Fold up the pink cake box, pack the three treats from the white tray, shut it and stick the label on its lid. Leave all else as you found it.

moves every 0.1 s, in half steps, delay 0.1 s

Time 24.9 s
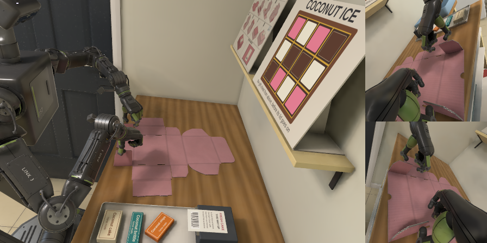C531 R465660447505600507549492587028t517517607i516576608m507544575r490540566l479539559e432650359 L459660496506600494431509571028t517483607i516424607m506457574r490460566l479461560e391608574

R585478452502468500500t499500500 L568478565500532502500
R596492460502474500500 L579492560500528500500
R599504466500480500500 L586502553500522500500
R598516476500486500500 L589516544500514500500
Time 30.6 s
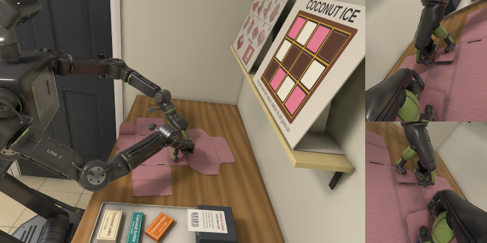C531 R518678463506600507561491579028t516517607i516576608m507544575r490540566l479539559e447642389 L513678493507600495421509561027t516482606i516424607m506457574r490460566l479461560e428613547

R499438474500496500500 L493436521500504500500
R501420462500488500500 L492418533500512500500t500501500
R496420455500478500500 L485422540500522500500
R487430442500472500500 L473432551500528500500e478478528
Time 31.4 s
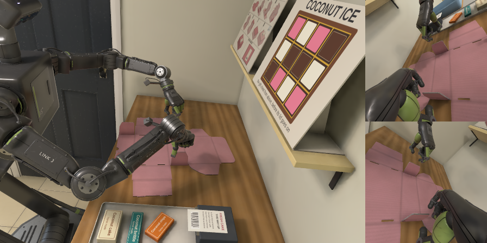C531 R513655442504600508536491593028t516517607i516576608m507544575r490540566l479539559e450635374 L503655512505600493441509580027t516483606i516424607m506457574r490460566l479461560e419606559

R447504407500478502500 L426502573500522500500
R449516409500484502500 L428516572500516502500
R451526411500490502500 L432528572500510502500e444504531
R456540416 L437538569e446502527
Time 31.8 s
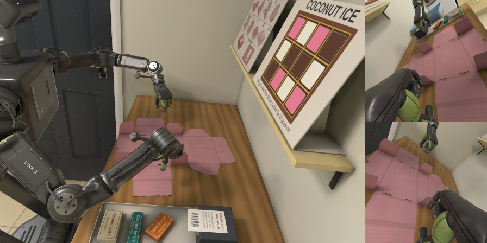C531 R502657423502600508523491597028t516517607i516576608m507544575r490540566l479539559e442637358 L487657527505600492453509588027t516483606i516424607m506457574r490460566l479461560e405608568

R461550425 L444548559
R473564446e453516458 L461564541
R486572468 L479572526
R494566483500500500500 L490566513
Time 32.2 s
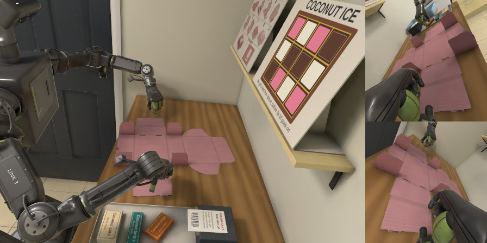C531 R495671409502600508522492597028t516517607i516576608m507544575r490540566l479539559e429642345 L477671539504600492454509588027t516483606i516424607m506457574r490460566l479461560e394611572

R499550494 L498550504
R498538498 L498536500
R498528500 L498526498
R498514500 L498514498
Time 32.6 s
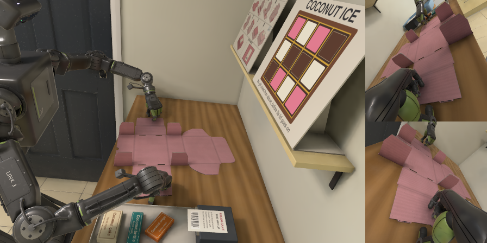C531 R495680408502600508522491597028t516517607i516576608m507544575r490540566l479539559e427645345 L477679540504600492454509588027t516483606i516424607m506457574r490460566l479461560e395614572

hold
Rt501500500
hold
L498506498
R498504504 L499502496
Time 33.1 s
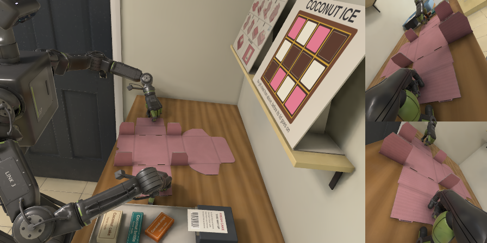C531 R495680408503600508522492597028t516517606i516576608m507544575r490540566l479539559e427645346 L477680540504600493454509588027t516482606i516424607m506457574r490460566l479461560e395614571

R497500506 L501500492
R497500512 L502500488
R496500516 L500500484
R496500518 L499500480
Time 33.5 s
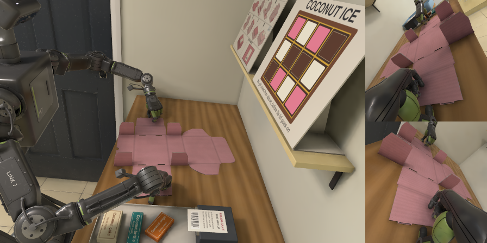C531 R495680410502600508522492597028t516517606i516576608m507544575r490540566l479539559e427645346 L477680539504600492454509588027t516483606i516424607m506457574r490460566l479461560e396615571

R494498515 L498498482
R494492513 L498492484t501499500
R497484512 L500484486
R496472514t502503499 L500472484e502484502
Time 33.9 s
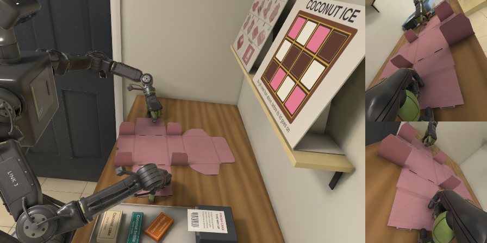C531 R494679411502600507522492597031t515514608i516576608m507544575r490540566l479539559e428645347 L477679537504600493454508588030t514486608i516424607m506457574r490460566l479461560e396614571

R494460517t503504498 L499460478t503496498
R493452525t503505498 L500452468t503495497
R492450535t504506497 L501450460
R490456549t504507496 L505454448t504493496
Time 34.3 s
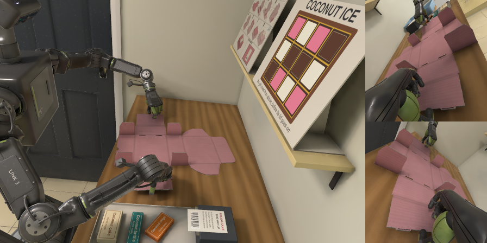C531 R494671413503600507522492597031t514514608i516576608m507544575r490540566l479539559e430643347 L477671535505600493454508588031t513487608i516424607m506457574r490460566l479461560e395611572

R489466557t504507496 L506464438t505493496
R487482567t504507497 L505482428t505493497
R487500569 L505500428
R490516565 L506516434
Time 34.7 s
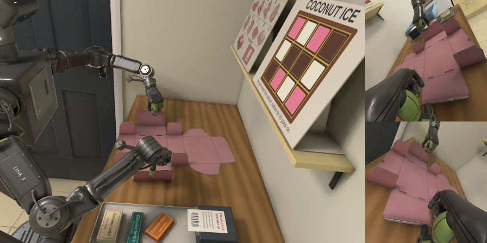C531 R493662424503600508521491597022t516523604i516576608m507544575r490540566l479539559e435641352 L479662524505600493454509588022t517477604i516424607m506457574r490460566l479461560e398608571

R490526561t503497501 L506526438t502503501
R491530553t502495502 L505530444t501504501e522506489
R491516539502500500500t500496502 L501516458498502498500t500504501e515502492
R492484501502492500500t499496501 L493482495500508498500t499504501
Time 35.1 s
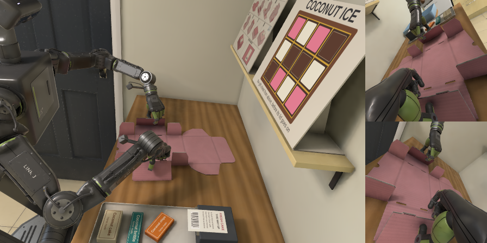C531 R491667437501600508522492597025t519520606i516576608m507544575r490540566l479539559e437645360 L481667511504600492454509589025t519480605i516424607m506457574r490460566l479461560e403610568

R496450467502486498500t499497501 L488448529500514500500t499504501
R499426460500482498500t499498500 L490424535500516500500t498503500
R497422473500482500500t498498500 L491422521500518500500t498502500
R498450488500488500500t498499500 L495450509500512500500t499501500
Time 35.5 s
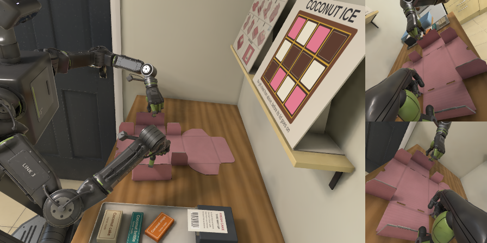C531 R491656431501600509511491599028t518517607i516576608m507544575r490540566l479539559e439641357 L479656516503600492464509593028t517483607i516424607m506457574r490460566l479461560e402607570

R499482496t499500500 Lt499500500
Lt500499500
Rt500501500
hold
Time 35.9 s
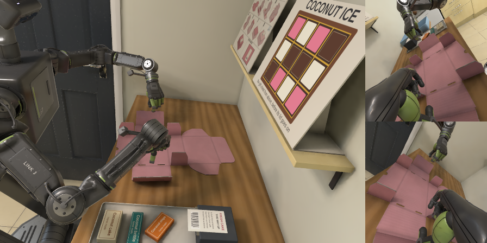C531 R491652431501600509508491599028t516517607i516576608m507544575r490540566l479539559e441638357 L479652517503600491467509594028t516483607i516424607m506457574r490460566l479461560e402606570

R498498498
Lt500500501i500498503m500500501
Lt501504508i500492511m499499512
Lt502514515i502482516m499486535
Lt500523515i505478513m499463546
Lt498522508i507482505m501443535
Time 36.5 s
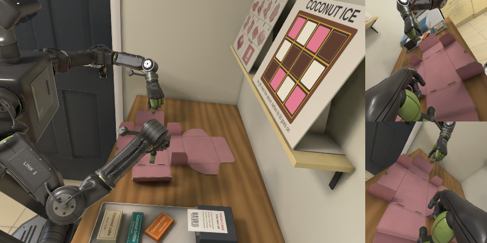C531 R491652431501600509508491599028t516517607i516576608m507544575r490540566l479539559e441638357 L479652517503600491467509594039t518488616i516413619m505455591r490460566l479461560e402606570

Lt500514501i504493501m501457514
Lt498507498i503496499m501473501
Lt499503499
Lm500494500
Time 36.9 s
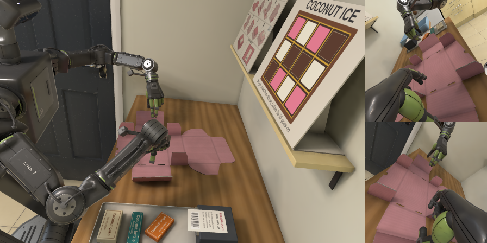C531 R491652431501600509508491599028t516517607i516576608m507544575r490540566l479539559e441638357 L479652517503600491467509594096t517511623i523396625m506399625r490460566l479461560e402606570

hold
Rt500499502i500502503m500500501
Rt501494510i501509512m499502515
Rt501484516i502520516m498519539
Rt500476513i504521512m499543546
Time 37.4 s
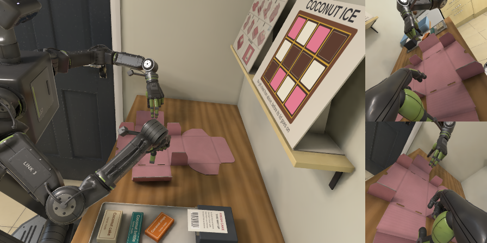C531 R491652431501600509508491599032t516515611i516580613m506544579r490540566l479539559e441638357 L479652517503600491467509594096t515512623i524394624m506393625r490460566l479461560e402606570

Rt499478505i505515504m501552531
Rt499488501i506506501m502540512
Rt499495500i504504499m501523501
hold
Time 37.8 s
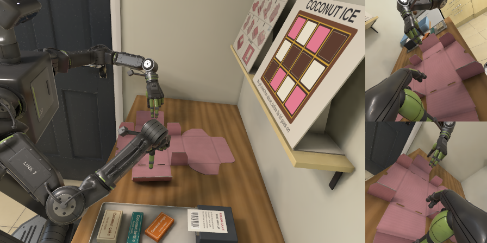C531 R491652431501600509508491599096t516489623i523604625m506599626r490540566l479539559e441638357 L479652517503600491467509594096t515512623i524394624m506393625r490460566l479461560e402606570

Rt499499500m500505499
hold
Ri500501500
hold
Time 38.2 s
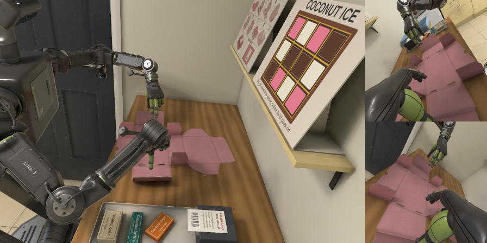C531 R491652431501600509508491599096t515488623i524605624m506606625r490540566l479539559e441638357 L479652517503600491467509594096t515512623i524394624m506393625r490460566l479461560e402606570

hold
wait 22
R491500527498496500500t500507501i500492501m500494500 L492494513491502489500t500490501i500508501m500506500
R485502555496492499500t500514501i500484501m500488500 L489492527483502476500t500483501i500517501m500512500
R481504570496490499500t500514501i500486501m500488500 L485494536479500471500i500515501m500512500
